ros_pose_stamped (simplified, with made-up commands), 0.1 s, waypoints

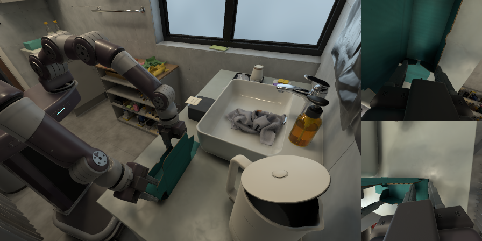R 624 -83 59, 44 30 -85, -1 -94 -34, 34. L 630 108 48, 15 -8 -99, -97 16 -16, 70. Base. Camera 816 -295 559, -28 71 -64, 95 31 -7
right_pose: {position: {x: 0.6237, y: -0.0825, z: 0.0588}, orientation: {x: -0.960, y: 0.044, z: -0.221, w: 0.165}}
right_gripper: {position: 0.0338}
left_pose: {position: {x: 0.6295, y: 0.1084, z: 0.0482}, orientation: {x: -0.642, y: 0.762, z: -0.078, w: 0.033}}
left_gripper: {position: 0.0698}
base: {forward: 0.0000, left: 0.0000, turn_left: 0.000}

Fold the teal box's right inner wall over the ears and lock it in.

right_pose: {position: {x: 0.6257, y: -0.0683, z: 0.0604}, orientation: {x: -0.962, y: 0.050, z: -0.220, w: 0.154}}
left_pose: {position: {x: 0.6293, y: 0.1093, z: 0.0428}, orientation: {x: -0.640, y: 0.764, z: -0.077, w: 0.032}}
left_gripper: {position: 0.0706}
